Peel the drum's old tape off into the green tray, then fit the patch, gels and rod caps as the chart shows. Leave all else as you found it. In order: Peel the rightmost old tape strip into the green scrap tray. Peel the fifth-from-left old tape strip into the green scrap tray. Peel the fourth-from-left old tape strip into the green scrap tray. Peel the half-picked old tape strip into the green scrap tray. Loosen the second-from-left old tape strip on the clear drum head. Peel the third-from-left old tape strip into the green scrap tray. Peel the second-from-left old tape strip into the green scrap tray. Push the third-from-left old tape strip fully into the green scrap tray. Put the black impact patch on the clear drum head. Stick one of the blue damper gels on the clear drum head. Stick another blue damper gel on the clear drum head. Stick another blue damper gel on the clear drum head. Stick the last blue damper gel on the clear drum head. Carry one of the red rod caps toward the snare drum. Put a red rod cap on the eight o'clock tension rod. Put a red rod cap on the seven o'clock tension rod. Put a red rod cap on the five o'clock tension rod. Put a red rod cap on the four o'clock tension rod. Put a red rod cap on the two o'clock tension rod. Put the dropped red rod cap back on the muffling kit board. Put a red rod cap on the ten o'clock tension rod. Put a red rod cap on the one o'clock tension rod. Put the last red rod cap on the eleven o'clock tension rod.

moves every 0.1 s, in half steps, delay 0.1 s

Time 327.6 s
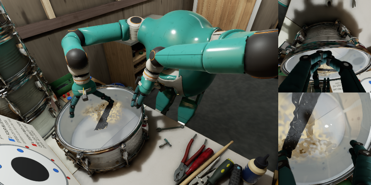C540 R440622370491599496408490462126t500402631i512574646m488575647e416570442 L491622372457590494502494400000t500496639i512509637m488501644e560544322

R471500493
R468492490t500555519m500499500 Lt500498501i500495506m500504498
R469488492
R484492494t500540507 Lt500499502i500494506m500503499
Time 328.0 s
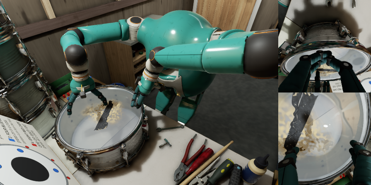C540 R438618370488599495408487464125t500432647i512574646m488574647e416569442 L491622372458590494502494400000t500496639i512509637m488501644e560544322

R493492496498498509500t500509499i500494500m500495500 Lt500500502m500502499
R503490495498494507500t500493495i500487500m500488500 L503534497t500503504i500492507m500501500
R511490493497488505500t500485495i500488500m500488500 Lt500506505i500490508m500498501
R522492488499480502500t500492497i500488500m500489500 Lt500507505i500489508m500497501
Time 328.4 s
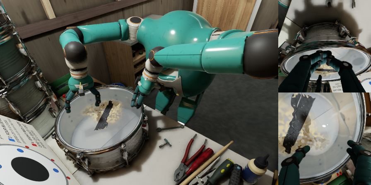C540 R437615369485599493409483462099t500449648i512565647m488565647e416567442 L491622372458591494502495400000t500496639i512509638m488500645e561544322

R527494484500472500500t500500498i500488500m500489499 Lt500509506i500487509m500496501
R531496483500468500500t500505499i500488500m500489500
R533496483500468500500t500507500i500488500m500489500 Lt500506505i500490508m500499500
R533494483500468500500t500506500i500489500m500488500 Lt500504504i500491508m500501500
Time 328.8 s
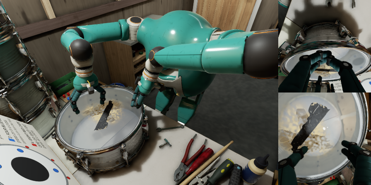C540 R444613366486598490419483443087t500447645i512551647m488552647e418567439 L491622372458591494502495400000t500496639i512509638m488499645e561544322

R531494483500468500500t500506500i500495500m500495500 Lt500502503i500493507m500503499
R531496483500470500500t500506500i500495500m500495500 Lt500500502i500494506m500504498
R529496486500472500500t500499500i500499500m500499500e508492485
R522498488500478500500t500504500i500492500m500491500
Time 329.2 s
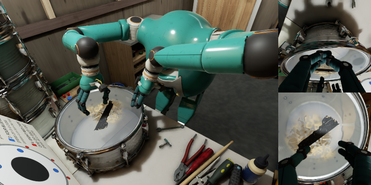C540 R451612363488598487435482426072t500454646i512543647m488544647e419566435 L491622372458591495502495400000t500495639i512509638m488500645e561544322

R514500490499486498500t500501500i500499500m500498500 Lt500502502i500493506m500502499
R507502494501492498500t500504500m500499500 Lt500504504i500491507m500500501
Rt500505500i500498500m500498500
R498502499500500500500t500503500i500501500m500501500
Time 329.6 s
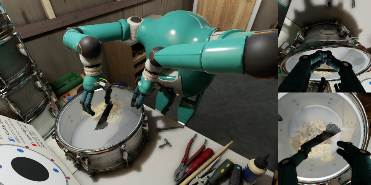C540 R454611362490599486443483420067t500456646i512540647m488540647e421565433 L491622372458591494502495400000t500496639i512509638m488500645e561544322

Rt500501500 Lt500509506i500487509m500496501
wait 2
Lt500506505i500490508m500499500
Lt500504504i500491507m500501499
R498502499500502500500t500495500i500505500m500505500 Lt500503503i500492507m500502499
R497502503500508500500t500487500i500514500m500514500 Lt500500502i500495506m500505498
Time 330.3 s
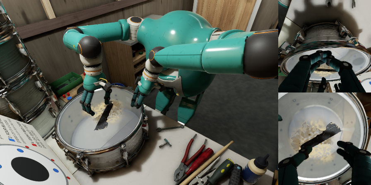C540 R454611362490598486442483420065t500458646i512541647m488541647e420565434 L491622372458591495502495400000t500496639i512509638m488500645e561544322

R494504508500514500500t500479500i500521500m500521500 Lt500497500i500497505m500507497
R490506515502522499500t500475499i500521500m500521500
R487506522502530499500t500478499i500517500m500517500 Lt500500502i500494506m500503499
R487504527500534500500t500487500i500512500m500512500 Lt500502503i500493507m500502500
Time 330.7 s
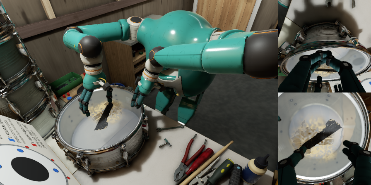C540 R453611364488598487434482427105t500438646i512560647m488560647e420565435 L491622372458591495502495400000t500496639i512509638m488501644e561544322

R487504528500536500500t500495500i500509499m500509499 Lt500504504i500491507m500499500
R487504528502536499500t500499500 Lt500508506i500488509m500497501
R487504527502536499500i500502500m500502500 Lt500509506i500487509m500496501
R487506527502536499500
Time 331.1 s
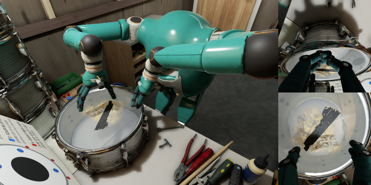C540 R451612371485598490417482447126t500425646i512573646m488573647e418565439 L491622372458591495502495400000t500496639i512509638m488500645e561544322

R488506524502532499500 Lt500507505i500489508m500498500
R490504517500524500500 Lt500506505i500490508m500499500
R492502510500516500500 Lt500502503i500493507m500503499
R495502504 Lt500497500i500496505m500507497
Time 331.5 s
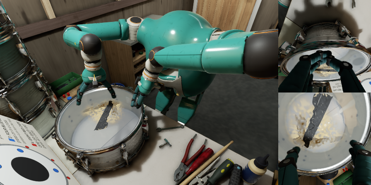C540 R448613377484598494407482469126t500425645i512574647m488574647e416565443 L491622372458591495502495400000t500496639i512509638m488500645e561544322

hold
Lt500499501i500495505m500505498
hold
Lt500500502i500494506m500503499
Lt500509506i500487509m500495502
